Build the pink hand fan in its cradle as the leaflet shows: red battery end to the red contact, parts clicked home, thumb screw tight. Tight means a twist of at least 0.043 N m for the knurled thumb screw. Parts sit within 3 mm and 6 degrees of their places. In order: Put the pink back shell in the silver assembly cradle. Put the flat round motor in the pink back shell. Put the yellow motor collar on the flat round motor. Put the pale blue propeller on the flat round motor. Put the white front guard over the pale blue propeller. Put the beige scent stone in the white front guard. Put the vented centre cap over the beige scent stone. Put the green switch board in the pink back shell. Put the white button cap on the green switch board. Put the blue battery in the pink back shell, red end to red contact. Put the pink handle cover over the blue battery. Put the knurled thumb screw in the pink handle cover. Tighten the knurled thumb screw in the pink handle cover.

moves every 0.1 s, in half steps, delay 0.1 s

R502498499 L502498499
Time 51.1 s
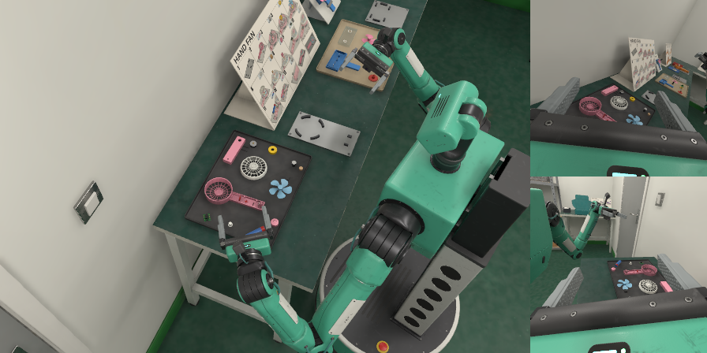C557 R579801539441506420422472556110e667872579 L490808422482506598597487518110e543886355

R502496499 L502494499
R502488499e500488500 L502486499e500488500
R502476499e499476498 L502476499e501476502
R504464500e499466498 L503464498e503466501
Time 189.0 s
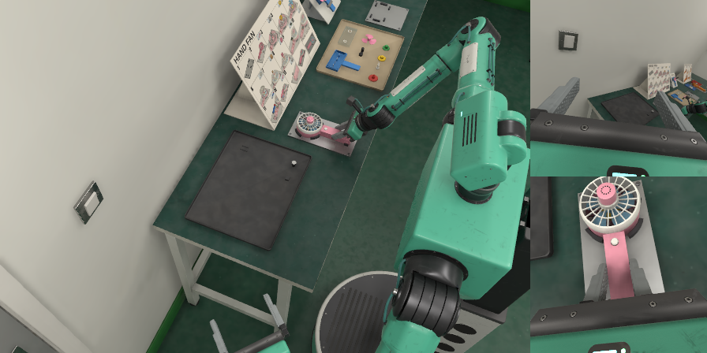C557 R570873542441577525539500592031e668771554 L492761340459506591590487542110e560840288

R499492498
hold
hold
hold
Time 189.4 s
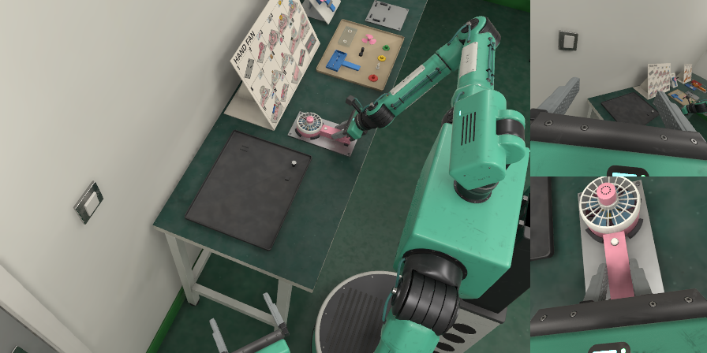C557 R570872542442578525539500592031e668771554 L492761340459507591590487542110e560839288

R499498498
R499502498499500502511
hold
hold
hold
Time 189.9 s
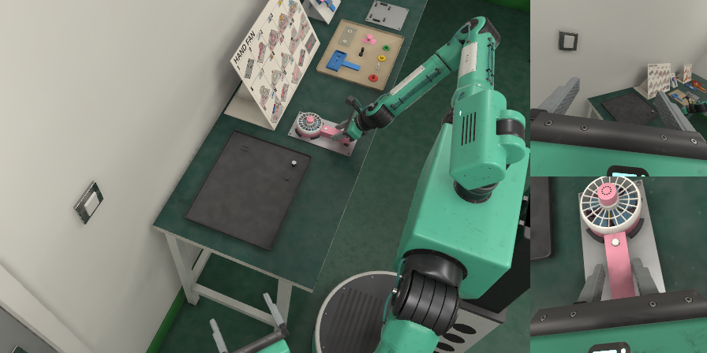C557 R569873542442577524539501592042e668771554 L492761340459507591590487542110e560839288

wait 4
R504498499
hold
hold
hold
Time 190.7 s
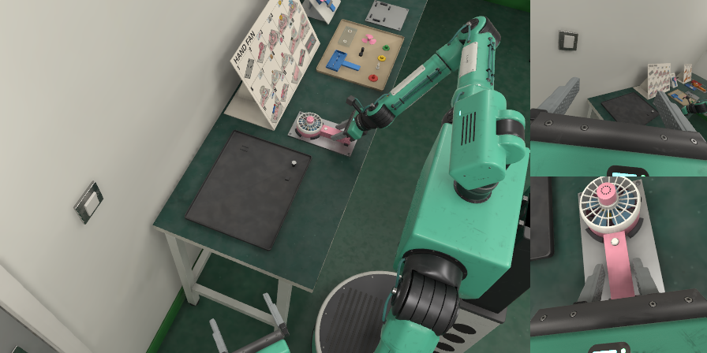C557 R570873542442577524539501592042e668771554 L492761340459507591590487542110e560839288

R499476498
R499452496
R491430490500498494500
R478422481499494488500
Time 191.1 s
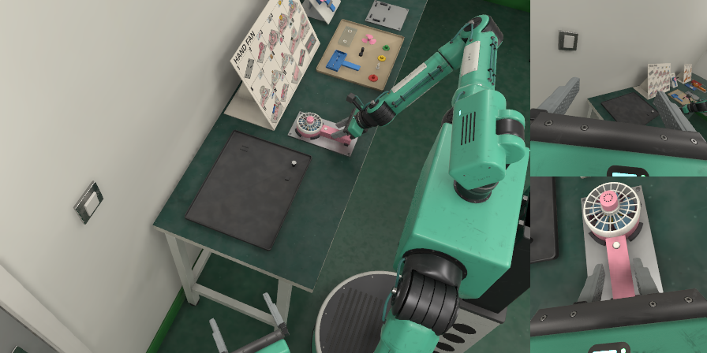C557 R569868541442577524539501592042e670768553 L492761340459507591590487542110e560839288

R461442469497488480500
R448472458495484474500
R439492450494482470500e421542521
R442500451494482470497e408540518
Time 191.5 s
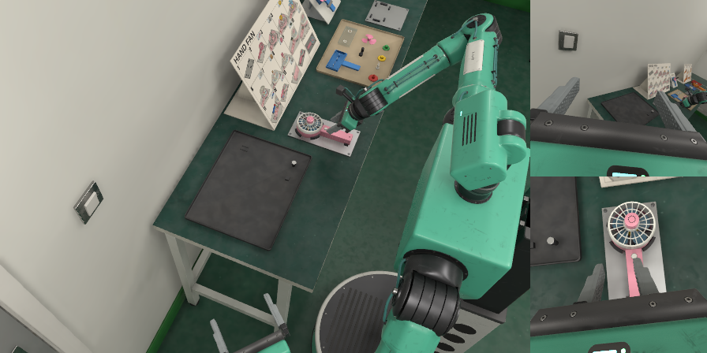C557 R564856536449584520534498594042e667769554 L492761340459506591590487542110e560839288

R444500451494480470500e403534515
R446502450494480469500
R444502451494482469500
R444500453494482470500
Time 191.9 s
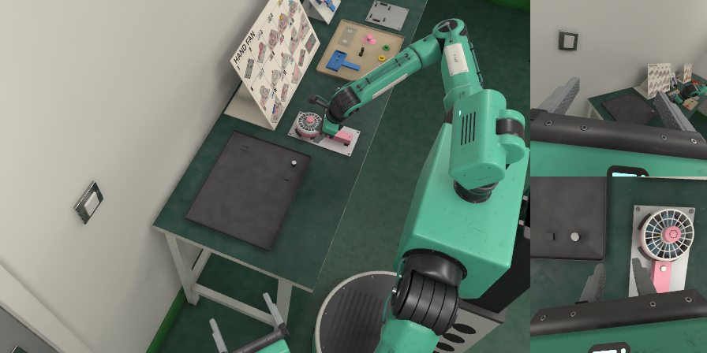C557 R549857525469595509517496598039e646777558 L492761340459507591590487542110e560839288

R444500453494482470500
R447504454495484472500
R453522456495484474500
R464542466497486480500
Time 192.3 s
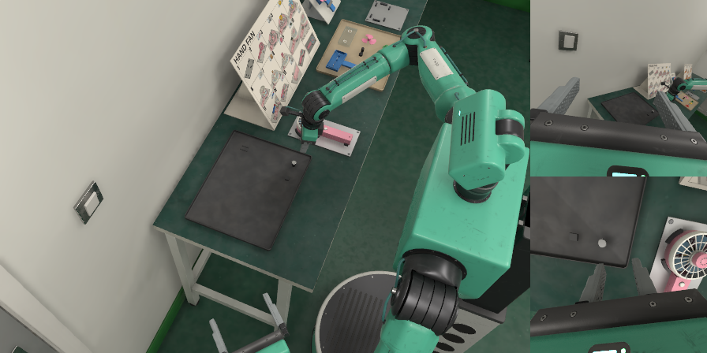C557 R537857514490599502504498600039e623782556 L492761340459507591590487542110e560839288

R480550480497492488500
R494544493499498496500
R502526499
hold
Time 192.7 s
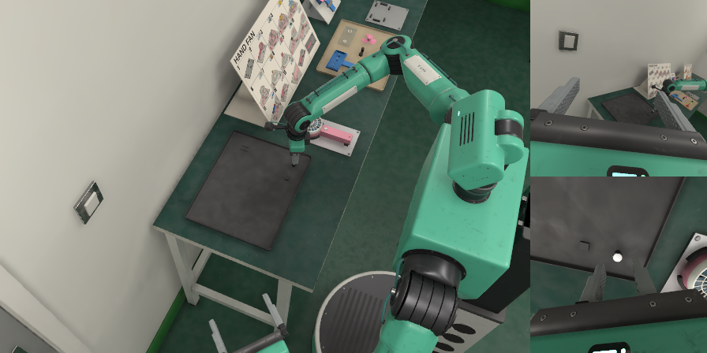C557 R532867509500600500497501600039e611788552 L492761340459507591590487542110e560839288

hold
hold
R501514498
R501528496
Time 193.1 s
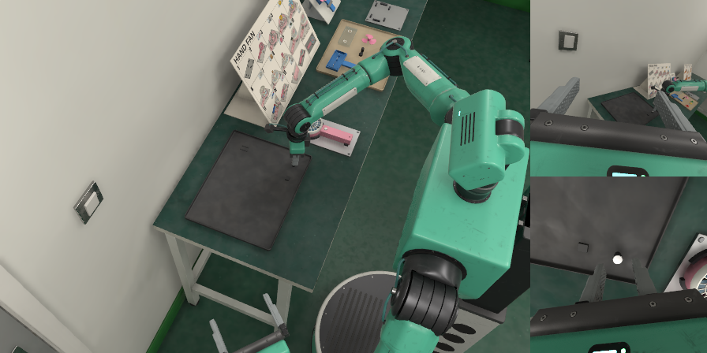C557 R532868510500600500497500600039e611789552 L492761340459506591590487542110e560839288

R501530496
R502526499
R502518499
R502508499e493500498
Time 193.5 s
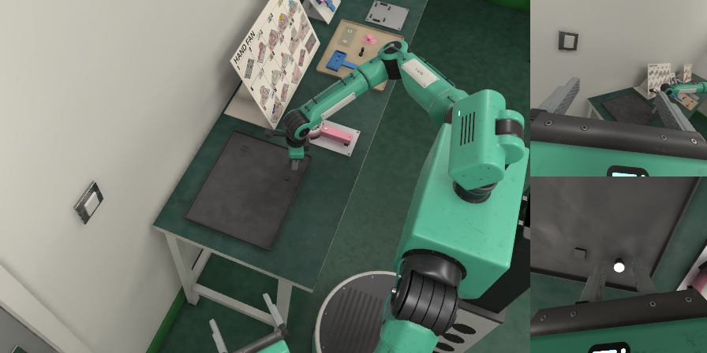C557 R532875509500600500498500600039e610791550 L492761340459507591590487542110e560839288

R502502499e494496500
hold
hold
R502498499500500500474
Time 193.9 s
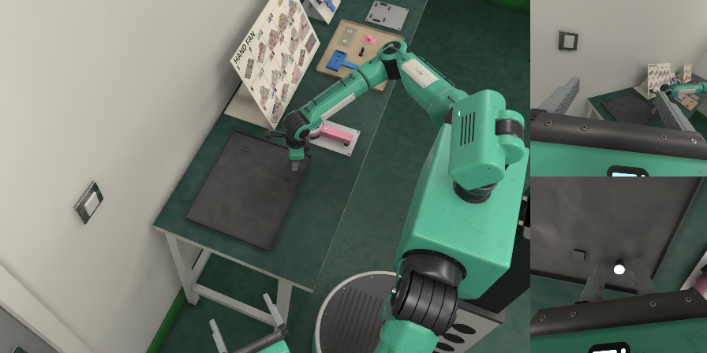C557 R532876509500600500497500600039e610791550 L492761340459506591590487542110e560840288

hold
hold
hold
hold
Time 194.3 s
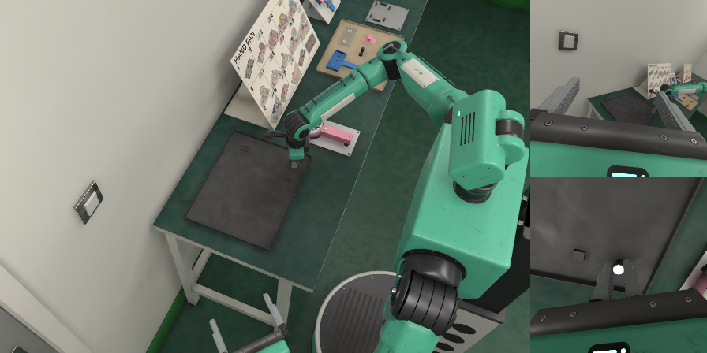C557 R532876509500600500497500600015e610791550 L492761340459506591590487542110e560840288

R502498499500500500497
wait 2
R502476499
R502450501
R507424504
R517412508
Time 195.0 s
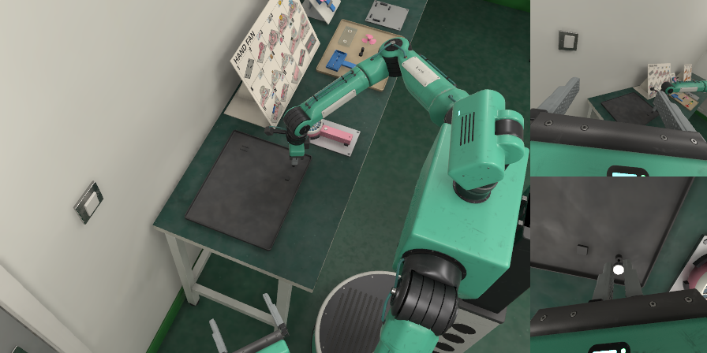C557 R532869509500600500497500600015e610789551 L492761340459506591590487542110e560840288

R541422520500504500500
R565442535500506500500
R584470544500506500500
R590490544500506500500
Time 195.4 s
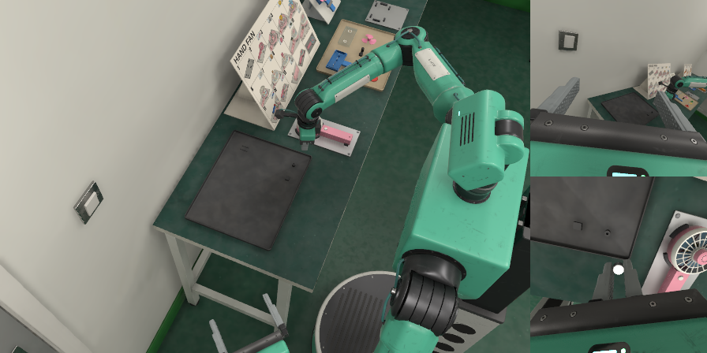C557 R542854514499600500500500600015e621782556 L492761340459506591590487542110e560840288

R593498548500506500500
R593498548500506500500
R593498548500506500500
R591500546500508500500
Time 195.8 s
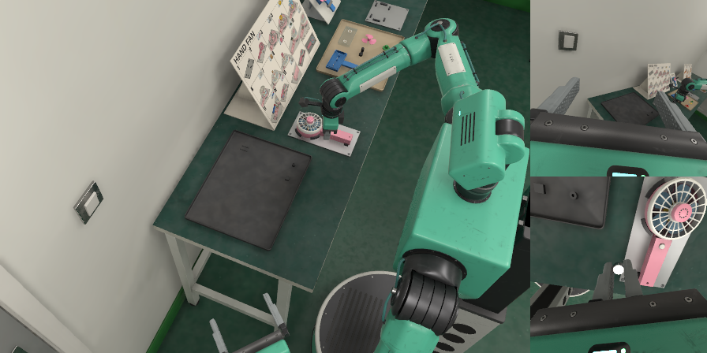C557 R561854525499600500504500600015e642776558 L492761340459506591590487542110e560840288

R588506543
R581514539498506501500
R564532531
R541546522499504498500
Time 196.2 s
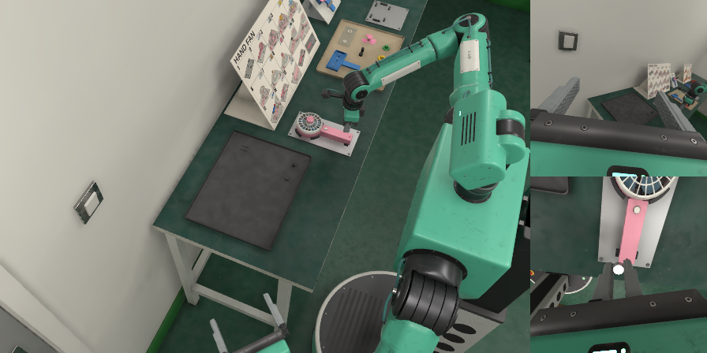C557 R579856534498600500509500600015e662769556 L492761340459506591590487542110e560840288

R519548509
R509540502
R504522499
hold
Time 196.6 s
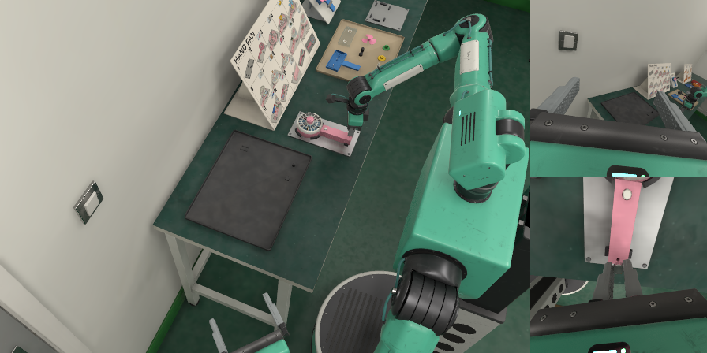C557 R582866536500600500510500599015e664769555 L492761340459507591590487542110e560839288

hold
hold
R499502498501500502500
R499506498
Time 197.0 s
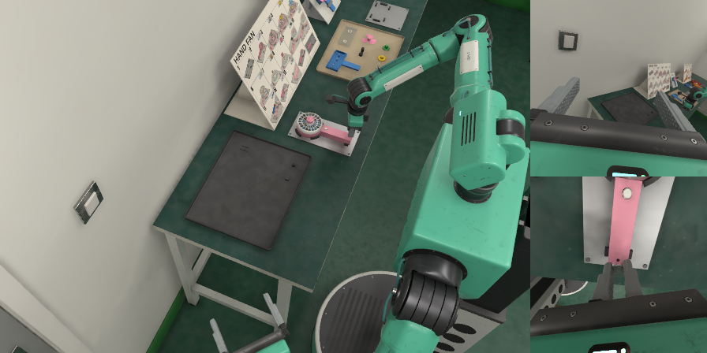C557 R582866536499600500510500599015e664770555 L492761340459507591590487542110e560839288

R499510498
R499512498
R501510498
R502508499
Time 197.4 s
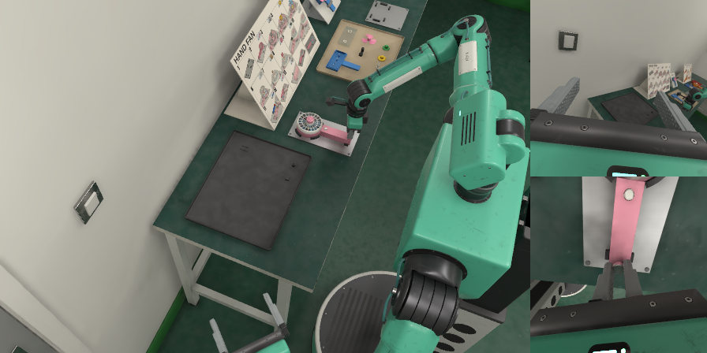C557 R582869536499600500510500599015e663771555 L492761340459507591590487542110e560839288

R502510499
R502508499
R502504499
hold
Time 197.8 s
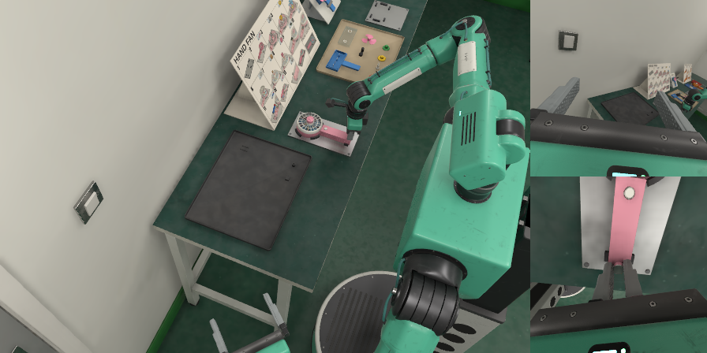C557 R582870536499600500510500599015e662771556 L492761340459507591590487542110e560839288

hold
R501500498500544500500
R501500498500588500500
R502500499500608500500e494498502
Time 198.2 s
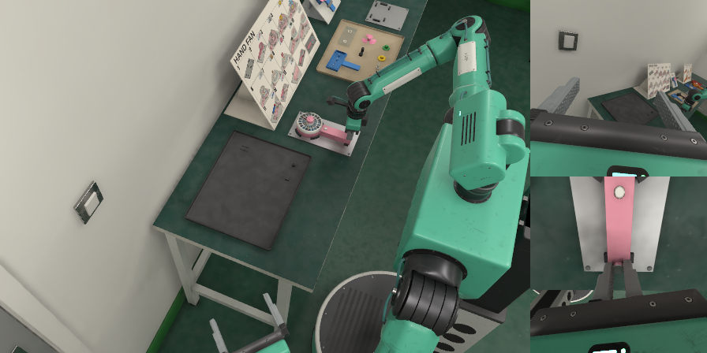C557 R582870536499600500531500595015e662771556 L492761340459507591590487542110e560839288

R502500499500610500500
R502500499500612500500
R501500498500610500500
R501500498500610500500
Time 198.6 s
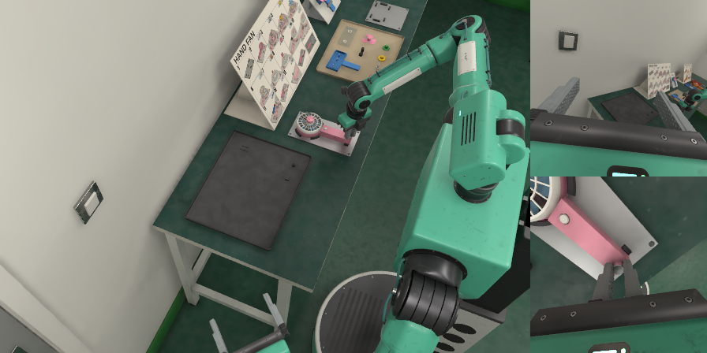C557 R582870536499600500590501543015e662771556 L492761340459507591590487542110e560839288

R501500498500610500500
R502500499499610498500
R502500499499608498500
R502500499500610500500
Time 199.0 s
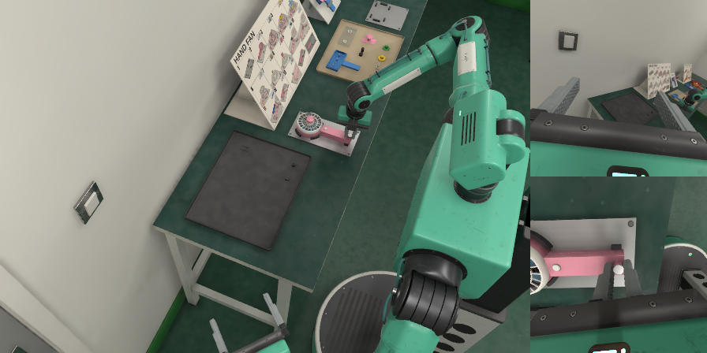C557 R582870536499600500594500465015e662772556 L492761340459507591590487542110e560839288

R502500499500610500500
R502500499500610500500
R501500498500610500500e494498502
R501500498500608500500
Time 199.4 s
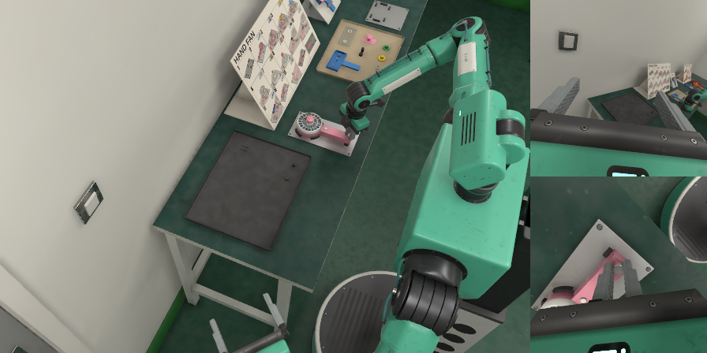C557 R582871536499600500539500408015e663772555 L492761340459507591590487542110e560839288

R502500499500610500500
R502500499499612498500
R501500498499610498500
R501500498500608500500
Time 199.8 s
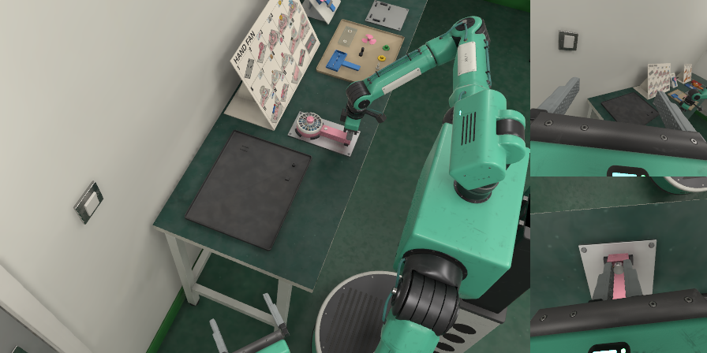C557 R582871536500600499460499408015e662772555 L492761340459507591590487542110e560839288

R501500498501610502500
R501500498500610500500
R501500498500610500500
R499500498500610500500
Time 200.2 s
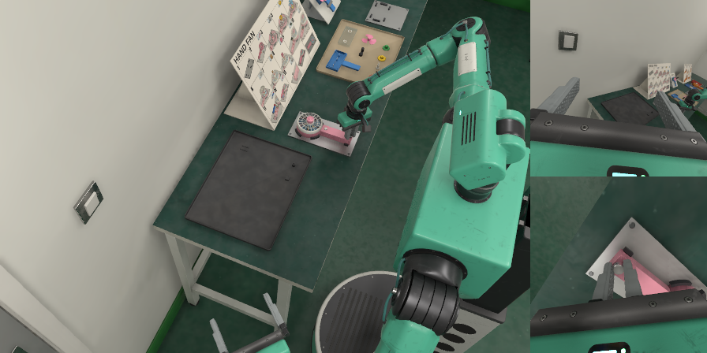C557 R582871536499600500410499455015e663772555 L492761340459507591590487542110e560839288

R499500498500608500500
R499500498500610500500e499496502
R500500500500608500500
R500500500500608500500
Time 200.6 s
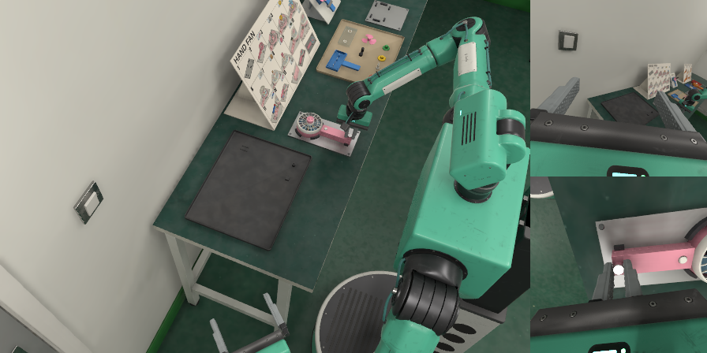C557 R582871536499600500410499544015e663772555 L492761340459507591590487542110e560839288

R501500498500602500507
R501500498501566502500
R501500498501524502500
hold
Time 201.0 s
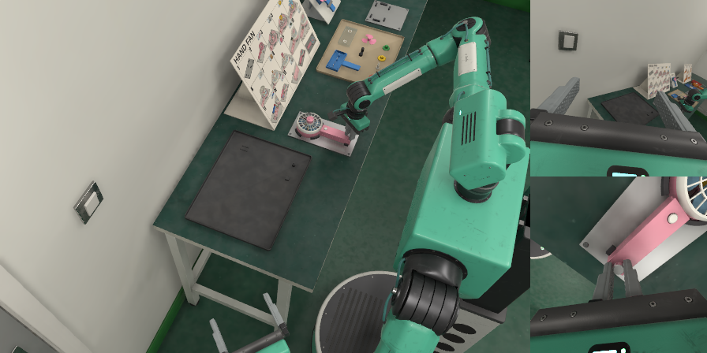C557 R582871536498600500449499586015e663772555 L492761340459507591590487542110e560839288

hold
hold
R502498499500492500500
R502498499500454500500
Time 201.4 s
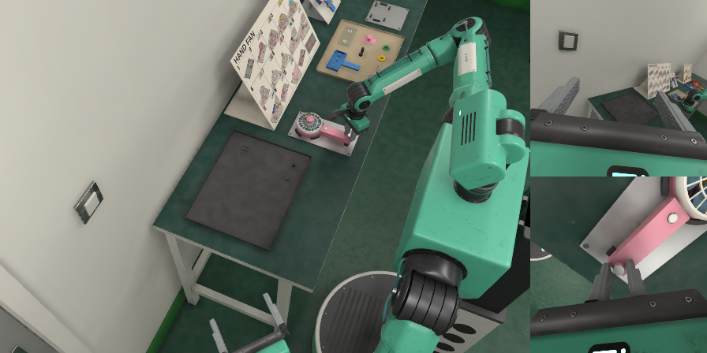C557 R582871536498600500449499586022e663772555 L492761340459507591590487542110e560839288

R502498499500412500500
R502498499500390500500
R500498500500386500500
R500498500500388500500
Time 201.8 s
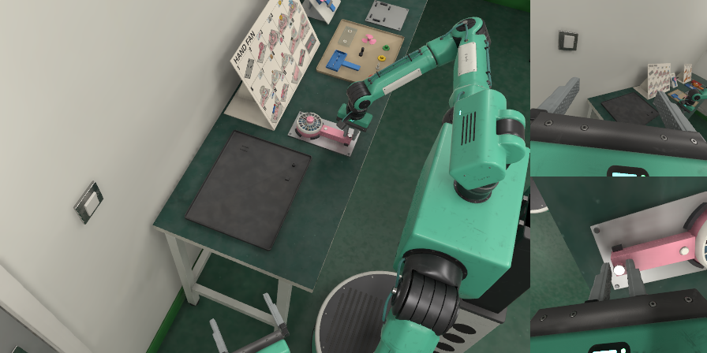C557 R582871536499600499412499548022e663772555 L492761340459507591590487542110e560839288

R502498499500386500500
R502498499500386500500e495492503
R501498498500388500500
R500498500500388500500
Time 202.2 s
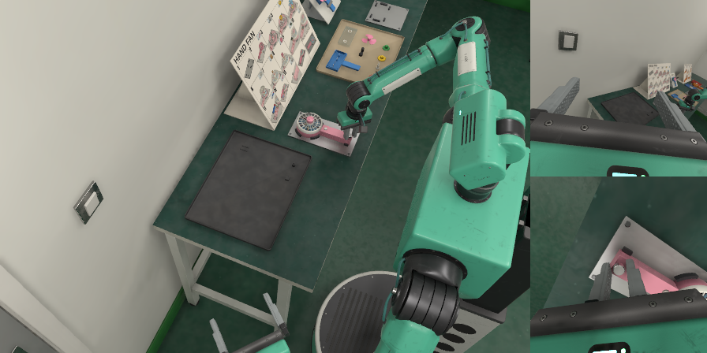C557 R582871536499600499409499458022e662772555 L492761340459507591590487542110e560839288

R504500499500386500500
R502498499500388500500
R501498498500386500500
R499498498500386500500
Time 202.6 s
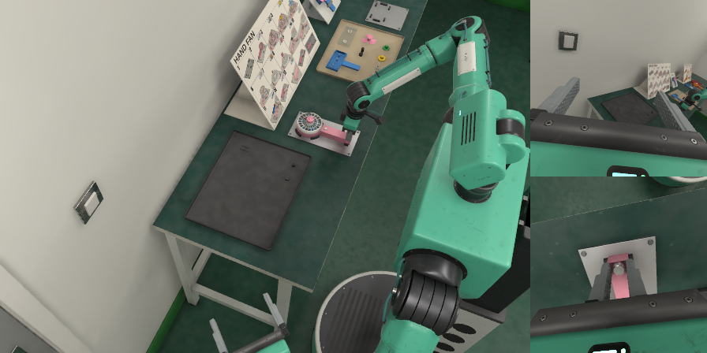C557 R582871536500600500469500405022e662772556 L492761340459507591590487542110e560839288

R500498500500386500500
R502498499500388500500
R502498499500388500500
R502498499500386500500
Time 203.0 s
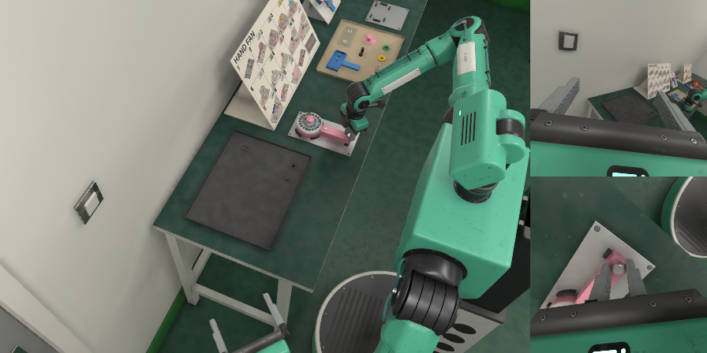C557 R582871536500600500541500409022e662772556 L492761340459507591590487542110e560839288

R502498499498386501500
R501498498498388501500
R502498499501388502500
R502498499501386502500
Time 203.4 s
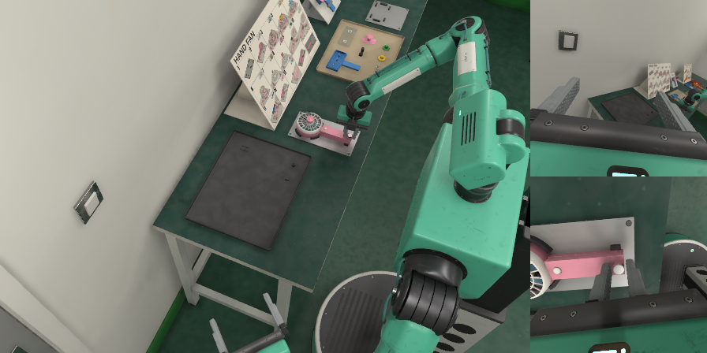C557 R582871536500600500598500479022e662772556 L492761340459507591590487542110e560839288

R502498499500386500500e492496502
R501498498500386500500
R500498500501386502500
R502500499500388500500
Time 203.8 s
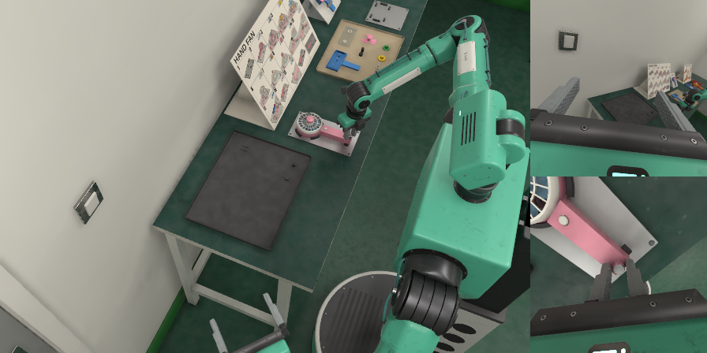C557 R582870536499600500581501559022e662771556 L492761340459507591590487542110e560839288

R502498499500394500500
R499498498500434500500
R501498498501474502500
R502498499
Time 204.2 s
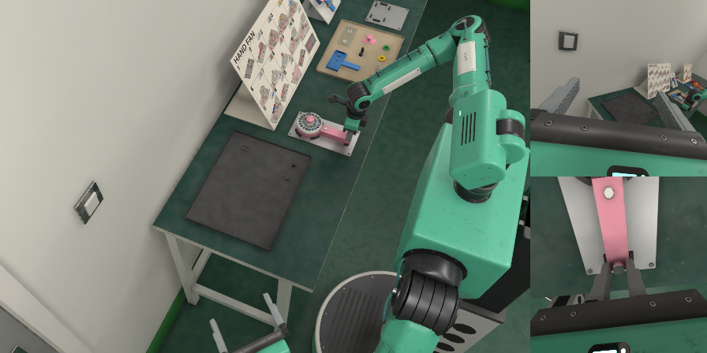C557 R582871536499600500533500594022e662771556 L492761340459507591590487542110e560839288

R502498499500500500490
hold
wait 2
R500498500500502500496
hold
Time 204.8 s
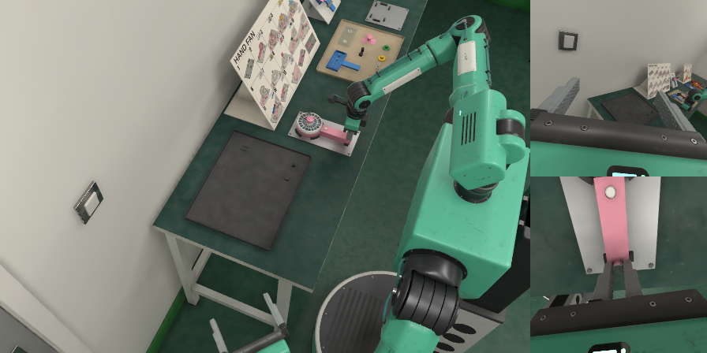C557 R582871536499600500532500595015e662771556 L492761340459507591590487542110e560839288

hold
R500498500501546502500
R500498500500592500500
R500498500500612500500
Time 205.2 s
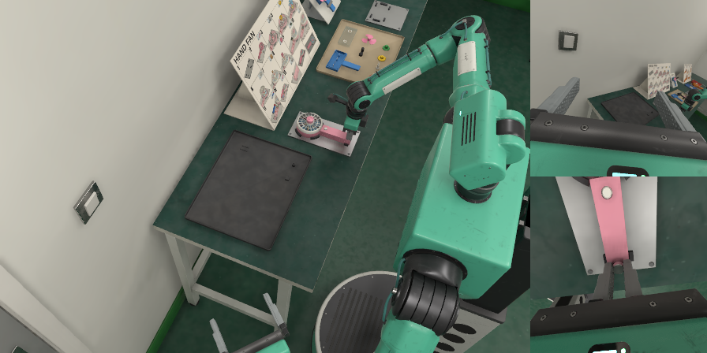C557 R582870536499600500544501590015e662771556 L492761340459507591590487542110e560839288

R502498499502614499500
R502498499502614499500
R502500499500614500500e494498502
R501498498500612500500
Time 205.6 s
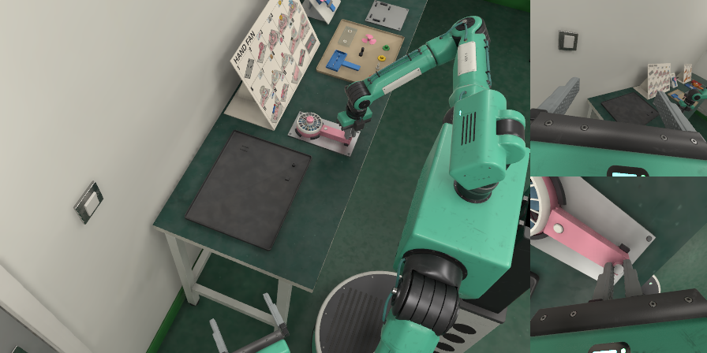C557 R582870536499600500596501528015e662772555 L492761340459507591590487542110e560839288

R501498498500614500500
R502498499500612500500
R502498499500612500500
R502498499500612500500
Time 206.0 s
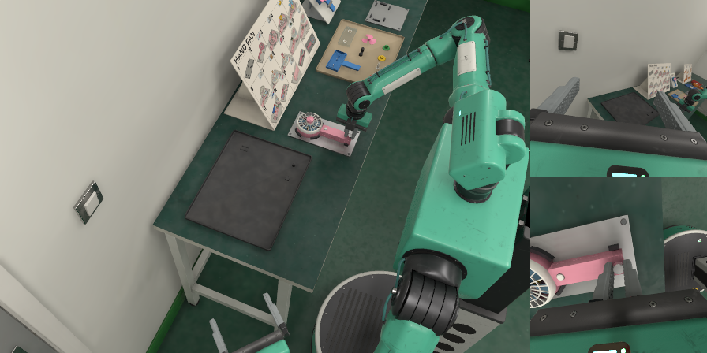C557 R582871536499600500585501448015e662771556 L492761340459507591590487542110e560839288

R501498498500614500500
R501498498499614498500
R501498498499614498500
R502500499500612500500
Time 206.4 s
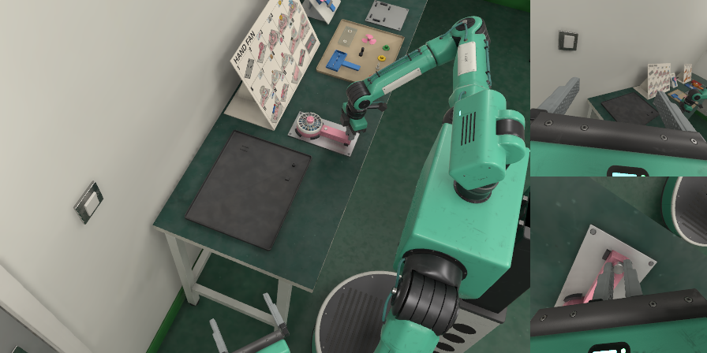C557 R582870536499600500519500402015e662772555 L492761340459507591590487542110e560839288

R500498500500612500500
R502498499500614500500e496496501
R501498498500614500500
R501498498500612500500
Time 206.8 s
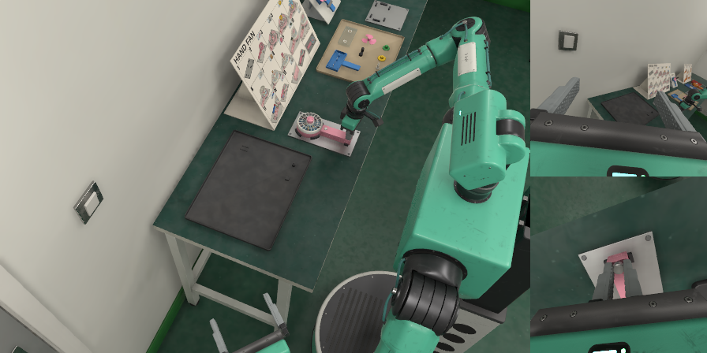C557 R582871536500600499439499421015e662772555 L492761340459507591590487542110e560839288

R501500498500612500500
R501498498500612500500
R501498498500614500500
R499498498500614500500
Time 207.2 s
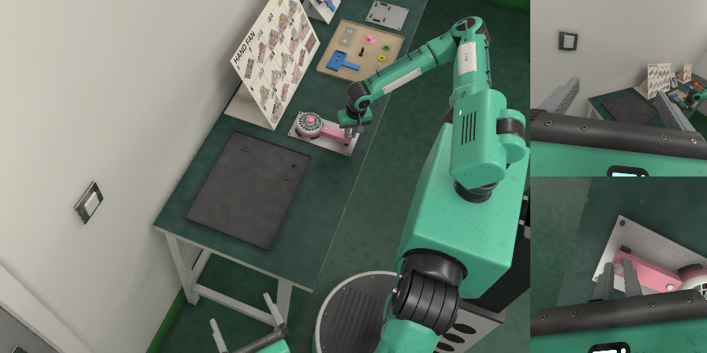C557 R582871536499600499400499490015e663772555 L492761340459507591590487542110e560839288

R499498498500614500500
R501498498500614500500
R501498498500606500510
R501498498500568500507
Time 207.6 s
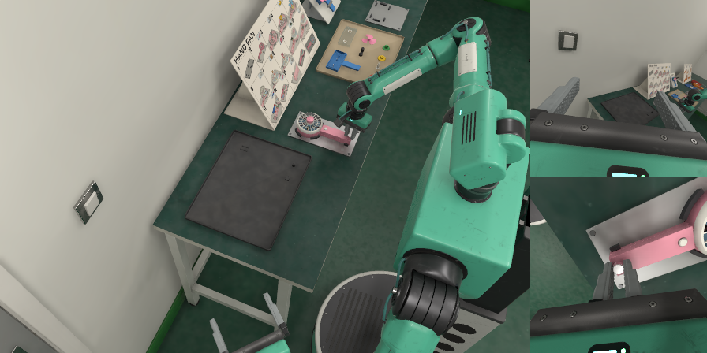C557 R582871536499600500426499568015e663772555 L492761340459507591590487542110e560839288

hold
hold
R500498500500492500500
R500500500500454500500
